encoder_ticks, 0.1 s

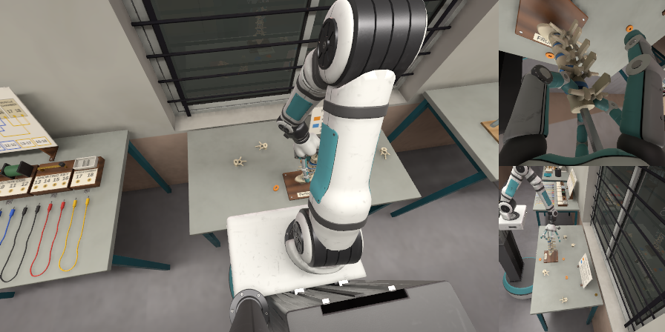R joints 4 25 133 -50 44 149, 387 -160 254, -18 -53 -83, -28 -78 56, 38, tips 0 -23 130, 93 -30 143, 16 22 133, -18 25 135, -93 -30 143. Torso joints 773. Base. Camera 6 176 981, 47 -8 -88, -16 -99 0
2097,2336,3558,1474,2552,3746,38,0,-23,130,93,-30,143,16,22,133,-18,25,135,-93,-30,143,773,0,0,2048

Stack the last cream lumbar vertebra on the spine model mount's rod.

2086,2332,3554,1486,2563,3742,39,0,-24,130,93,-30,143,16,23,133,-17,26,134,-93,-30,143,773,0,0,2048
